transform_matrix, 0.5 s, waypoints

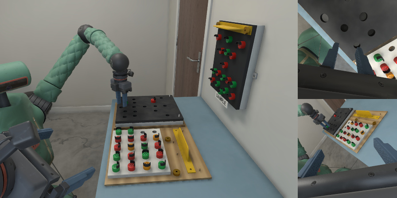R 493 -568 310, 43 81 -40, 73 -57 -37, 110. L 576 48 119, 0 0 -100, 63 -78 0, 37. Base. Camera 617 -887 561, 9 91 -41, 99 -10 1
right matrix: 0.532 0.731 0.427 0.493 0.133 -0.571 0.810 -0.568 0.836 -0.374 -0.401 0.310; gripper: 0.110
left matrix: 0.777 0.629 0.002 0.576 0.629 -0.777 0.003 0.048 0.004 -0.001 -1.000 0.119; gripper: 0.037
base: 0.000 0.000 0.000

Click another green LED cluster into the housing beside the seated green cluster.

right matrix: 0.532 0.731 0.427 0.492 0.133 -0.570 0.811 -0.568 0.836 -0.375 -0.401 0.310
left matrix: 0.285 0.959 0.003 0.564 0.959 -0.285 -0.003 -0.058 -0.002 0.004 -1.000 0.113
